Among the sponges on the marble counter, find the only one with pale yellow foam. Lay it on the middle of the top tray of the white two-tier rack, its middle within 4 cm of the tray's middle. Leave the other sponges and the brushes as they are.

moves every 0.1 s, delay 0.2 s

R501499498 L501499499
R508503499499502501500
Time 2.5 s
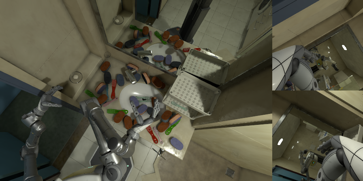C572 R513665288491487599598515510104t509490633i525612635m507613635r489613631e435702288 L382708307597484516517504402104t509510633i525388635m507387635r489387631e306780218

R518509499498505503500
R530516499497509505500
R539522499495513507500
R543527498494515508500
R542530496494516509500
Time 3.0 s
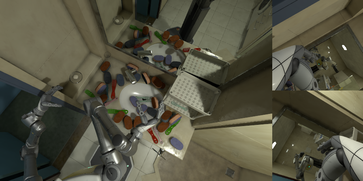C572 R524672288504492600598521498104t509490633i525612635m507613635r489613631e441706291 L382708307597484516517504402104t509510633i525388635m507387635r489387631e306780218

R540532494494516509500
R537532493493516509500e517535507 L500499498
R534533491493517509500e515538504 Le499499500
R531534490493517509500
R528536490493516509500
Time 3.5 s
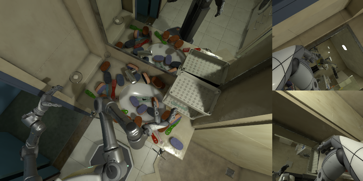C572 R546689285532506595588535468104t509490633i525612635m507613635r489613631e452720295 L382708307597484516517504402104t509510633i525388635m507387635r489387631e306779218

R526535489493516509500
R524537487493517509500
R521536486494517508500
R519537485494516508500e506534494
R517537485493516509500e507533494
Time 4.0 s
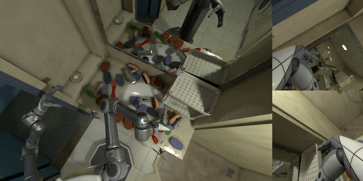C572 R560710279556524580568542440104t509490633i525612635m507613635r489613631e457736295 L382708307597485516517504402104t509510633i525388635m507387635r489387631e306780218

R516538484493516509500
R514538484493516509500
R512537483493516509500
R510538483493516509500
R509538482494516509500
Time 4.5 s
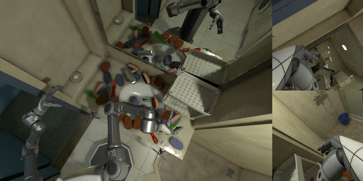C572 R569731270570543557540542419104t509490633i525612635m507613635r489613631e461751292 L382708307597484516517504402104t509510633i525388635m507387635r489387631e306780218

R509538482494516509500
R509539482493516509500
R509539482493516509500
R508540482494516509500
R509540482494515509500
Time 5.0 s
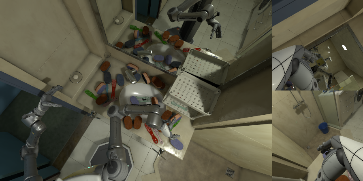C572 R574753260575560529508535407104t509490633i525612635m507613635r489613631e466763288 L382708307597485516517504402104t509510633i525388635m507387635r489387631e306780218

R509541482493515509500
R510541482493516509500
R510542483494516509500
R510544483494515509500
R510545483494515509500
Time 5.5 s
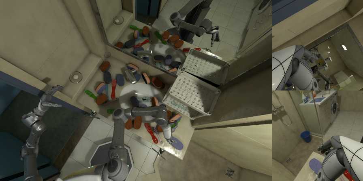C572 R579776250568573499475522406104t509490633i525612635m507613635r489613631e475773283 L382708307597485516517504402104t509510633i525388635m507387635r489387631e306780218

R511546483494515509500
R512547484494515509500
R512549485494515509500
R512548486495514508500
R511547487496513507500
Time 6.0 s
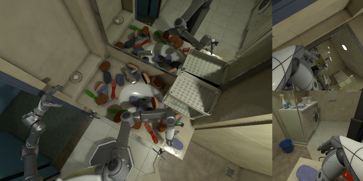C572 R585803241551581472447505415104t509490633i525612635m507613635r489613631e489781276 L382708307597485516517504402104t509510633i525388635m507387635r489387631e306780218

R509539489497509505500
R506530491
R503518495
hold
hold
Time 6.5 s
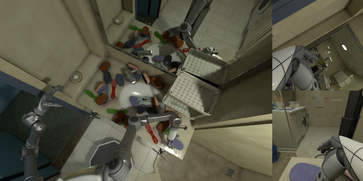C572 R589822235541583461436496423104t509490633i525612635m507613635r489613631e500786270 L383708307597485516517504402104t509510633i525388635m507387635r489387631e305780218

hold
hold
R499499498
R500501497
R505509495500501500500
R510518492500502500500
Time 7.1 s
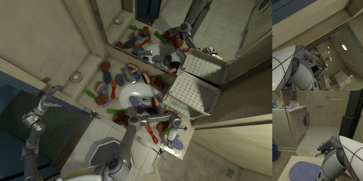C572 R589822235541583462436496423104t509490633i525612635m507613635r489613631e500786270 L382708307597484516517504402104t509510633i525388635m507387635r489387631e306780218

R512525489501502500500e515503491
R512526488
R510522489
R507516491
R503508495
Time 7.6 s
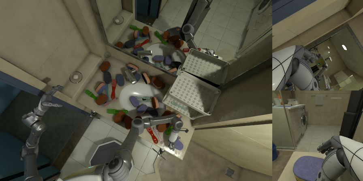C572 R595835230540583461434496425104t509490633i525612635m507613635r489613631e507788264 L383708307597485516517504402104t509510633i525388635m507387635r489387631e305780218

R500501498
hold
hold
hold
hold
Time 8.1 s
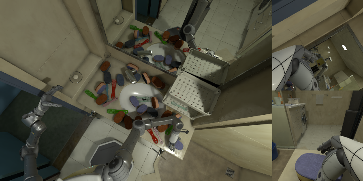C572 R596837229540583461434497425104t509490633i525612635m507613635r489613631e508789263 L382708307597485516517504402104t509510633i525388635m507387635r489387631e305780218

R499498498
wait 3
Rt501503501i500496501m500496500r500496500
R499500499500501500500t501507501i500493501m500493500r500493500
R499501499t502510501i500490500m500490500r500490500
Rt502511500i500490499m500489500r500490500
Rt502509499i500491499m500489500r500489500
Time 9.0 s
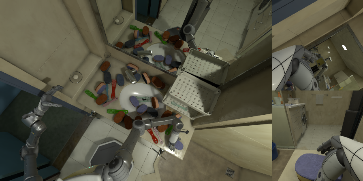C572 R596837229540583461434497425096t509495634i525606636m506607635r489608631e508789263 L382708307597484516517504402104t509510633i525388635m507387635r489387631e305780218

R500496498t501509500i500491500m500489500r500489500
R499486498t501509500i500490500m500489500r500489500
R499474499500499500500t502510500i500489500m500489500r500489500
R499461499500498500500t502511500i500490500m500490500r500495500
R500451499500496500500t500506500i500498500m500499499r500495500e493488514
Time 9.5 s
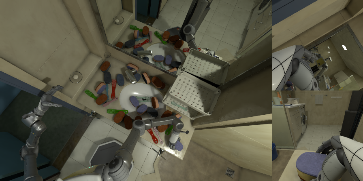C572 R596833229540583461434497425069t511507634i525591635m506592636r489591631e508788264 L382708307597485516517504402104t509510633i525388635m507387635r489387631e305780218

R499446500500491500500t501512500i500495500m500498499r500495500e488489516
R499444502500486499500t501518499i499492499m500496499e483492514
R499445508499482499500t501517499e482492514
R500445515499481499500t501516498m500495499r500495500
R500448520499481499500t501516498i500492499m500494499r500494500
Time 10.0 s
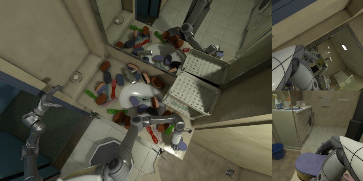C572 R596807231546583469447498415059t512512634i525586635m506588635r489587632e501783272 L382708307597484516517504402104t509510633i525388635m507387635r489387631e306780218

R501450522500481499500t501515498r500493500
R502451523500481499500t501514499i500492500m500494500
R502452523500481499500t501515499i500492500m500494500r500497499
R501454523500480499500t501515498m500494499r500496499
R501455523500480498500t501516498i499492499m500494499e490479515
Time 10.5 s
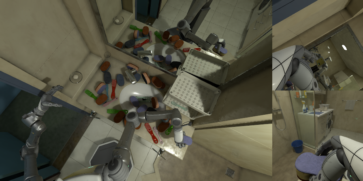C572 R597780243555583487480498402051t513516634i525582635m506584635r489584632e496775279 L382708307597484516517504402104t509510633i525388635m507387635r489387631e306780218

R501455524500481498500t501514498m500494499r500498499
R502456525500481499500t501511499i499494499
R503457525500481499500t500508499i500496499m500496499
R503458526500481498500t500507500i500497500r500499500
R504460528501480498500t500506500i500498500m500497500
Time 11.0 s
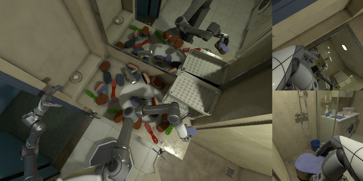C572 R598757258557582507516498401048t513517634i524580635m507583635r489584631e493762287 L382708307597484516517504402104t509510633i525388635m507387635r489387631e306780218

R505461530501480499500t501508500i500497500
R506463533501481499500t501513499i500494499m500495499
R507466536500481499500t502518498i500492499m500493499
R509472540500480499500t502520497i499491498m500493498
R511478544501480499500t502518498
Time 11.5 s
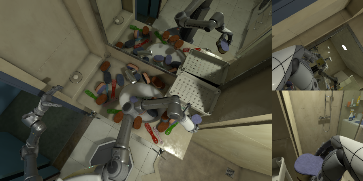C572 R601737276552581527549498413053t512513634i525581636m507583636r489585631e493746293 L382708307597484516517504402104t509510633i525388635m507387635r489387631e306780218

R514488548502480499500t501513499i499494499m500495499
R515497551501481499500t501509499i500497500m500496499r500499500
R516504551501481499500t500507499i500498500
R516508551501482499500t501506499m500497499
R515511549502485499500t501507500i500498500r500499500
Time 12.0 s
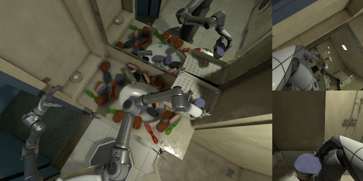C572 R608730302539581543577497436049t513516634i525580635m507582636r489585631e496736294 L382708307597484516517504402104t509510633i525388635m507387635r489387631e306780218

R514513545502488499500t501509499i500497499
R511512535t501514499i500494499m500495499
R507510525t502520498i499491499m499493499r500498500
R502505513501499499500t502520498i499491499
Rt502519498
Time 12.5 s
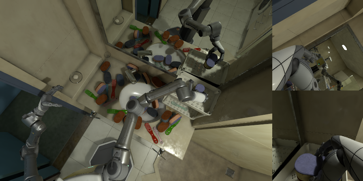C572 R615736326530580551588497453053t512513634i525581635m507583636r489585632e502736293 L382708307597485516517504402104t509510633i525388635m507387635r489387631e305780218

R499499498501500500500t501514498i500495499
Rt501510499i500496499m500495499
R500501498t500507499i500497499m500496499
R499511499t500506499i500498499r500499500e496506500
R498522499t501506500i500498500
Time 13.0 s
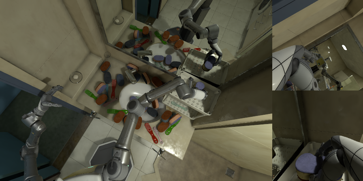C572 R616737328530580552588497453048t513517634i525580635m506582636r489585632e503736293 L382708307597484516517504402104t509510633i525388635m507387635r489387631e305780218

R498530498m500496499
R498532498t501513499i499494500m500495499
R498527498t502519498i499491499m500493499r500498499
R498519498t502521497i499490498r500497499
R499508497t502519497
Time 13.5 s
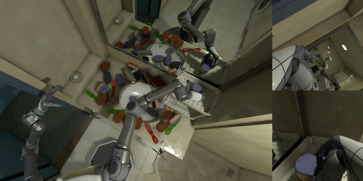C572 R615751328530580552589497454053t512513634i525581636m506583636r489585632e500745292 L382708307597485516517504402104t509510633i525388635m507387635r489387631e305780218

R499501498t501514499i500495499m500495499r500499500
Rt501509500i500497500m500496499
Rt500507500i500498500
Rt501507499m500497499
Rt501507499i500498499
Rt501507499m500497499r501500500
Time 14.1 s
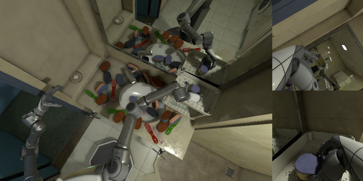C572 R615754328530580552588497453051t513514634i525580636m507582636r489585631e499747291 L382708307597484516517504402104t509510633i525388635m507387635r489387631e305780218

Rt500501501i500505501m500504500r500506501
R499498498t498488501i500516502m500519501r500519501
R499497498t497481499i499525500m500525500r500525500
R499496498t497482498i499525498m499524499r500520499
R499492497m500513498r500511499
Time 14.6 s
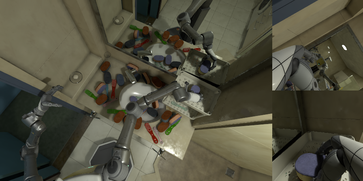C572 R615754328530580552588497453082t510501635i525597637m507600637r489603633e499747291 L382708307597484516517504402104t509510633i525388635m507387635r489387631e306780218

R497486495t499496499i500506499
R495479491
R493474488
R491468482
R488464477
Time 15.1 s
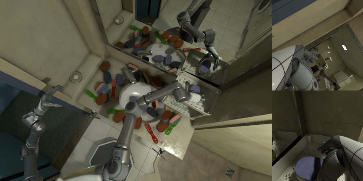C572 R613746325530580552588497453104t509489633i524612635m507613635r489614632e498743293 L382708307597484516517504402104t509510633i525388635m507387635r489387631e305780218

R485463472
R483465470e489479506
R483468470
R484473472
R487479476
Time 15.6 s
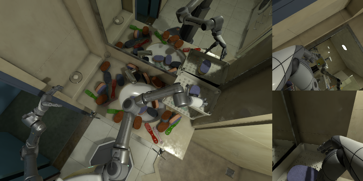C572 R606729311531580552588497453104t509490633i524611635m507613635r489614632e494733295 L382708307597484516517504402104t509510633i525388635m507387635r489387631e306780218

R490484481
R494491488
R497496495
hold
hold
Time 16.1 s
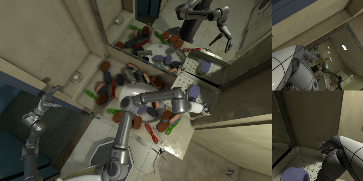C572 R602722304530580552588497453104t509490633i524611635m507613635r489614632e492729296 L382708307597484516517504402104t509510633i525388635m507387635r489387631e306780218

hold
hold
hold
hold
hold
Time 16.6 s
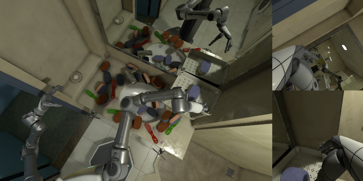C572 R602722304530580552588497453104t509490633i524611635m507613635r489614632e492729296 L382708307597484516517504402104t509510633i525388635m507387635r489387631e306780218

hold
hold
hold
hold
hold
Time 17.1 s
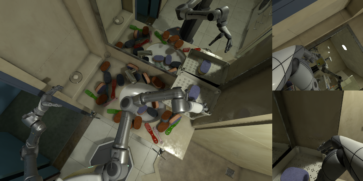C572 R602722304530580552588497453104t509490633i524611635m507613635r489614632e492729296 L382708307597485516517504402104t509510633i525388635m507387635r489387631e306780218

done
